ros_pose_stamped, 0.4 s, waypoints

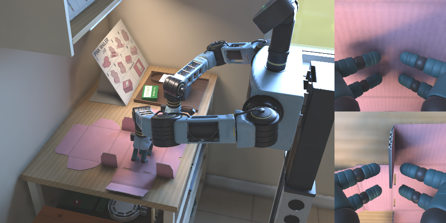R 410 -118 43, 0 0 -100, 1 100 0, 24, tips 19 -20 109, 19 20 109, -19 20 109, -19 -20 109. L 493 39 -5, 0 0 -100, 0 100 0, 23, tips 19 20 109, 19 -19 109, -19 -19 109, -19 20 109. Base. Camera 114 1158 1062, 20 -79 -58, -97 -25 1
right_pose: {position: {x: 0.4102, y: -0.1183, z: 0.0428}, orientation: {x: 0.003, y: 1.000, z: 0.000, w: 0.000}}
right_gripper: {position: 0.0236}
right_thumb: {thumb_x: 0.0186, thumb_y: -0.0199, thumb_z: 0.1090}
right_index: {index_x: 0.0186, index_y: 0.0199, index_z: 0.1087}
right_middle: {middle_x: -0.0186, middle_y: 0.0199, middle_z: 0.1088}
right_ring: {ring_x: -0.0186, ring_y: -0.0202, ring_z: 0.1088}
left_pose: {position: {x: 0.4929, y: 0.0386, z: -0.0046}, orientation: {x: -0.001, y: 1.000, z: -0.002, w: 0.001}}
left_gripper: {position: 0.0227}
left_thumb: {thumb_x: 0.0185, thumb_y: 0.0197, thumb_z: 0.1088}
left_index: {index_x: 0.0186, index_y: -0.0193, index_z: 0.1089}
left_middle: {middle_x: -0.0186, middle_y: -0.0192, middle_z: 0.1090}
left_ring: {ring_x: -0.0186, ring_y: 0.0196, ring_z: 0.1089}
base: {forward: 0.0000, left: 0.0000, turn_left: 0.000}

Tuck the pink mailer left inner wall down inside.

right_pose: {position: {x: 0.4115, y: -0.1182, z: 0.0424}, orientation: {x: 0.003, y: 1.000, z: -0.001, w: 0.000}}
right_gripper: {position: 0.0095}
right_thumb: {thumb_x: 0.0186, thumb_y: -0.0115, thumb_z: 0.1090}
right_index: {index_x: 0.0186, index_y: 0.0120, index_z: 0.1088}
right_middle: {middle_x: -0.0186, middle_y: 0.0120, middle_z: 0.1088}
right_ring: {ring_x: -0.0186, ring_y: -0.0122, ring_z: 0.1088}
left_pose: {position: {x: 0.4922, y: 0.0399, z: -0.0145}, orientation: {x: -0.001, y: 1.000, z: -0.002, w: 0.000}}
left_gripper: {position: 0.0268}
left_thumb: {thumb_x: 0.0185, thumb_y: 0.0215, thumb_z: 0.1112}
left_index: {index_x: 0.0186, index_y: -0.0222, index_z: 0.1118}
left_middle: {middle_x: -0.0186, middle_y: -0.0214, middle_z: 0.1113}
left_ring: {ring_x: -0.0186, ring_y: 0.0226, ring_z: 0.1119}
base: {forward: -0.0001, left: -0.0001, turn_left: 0.000}
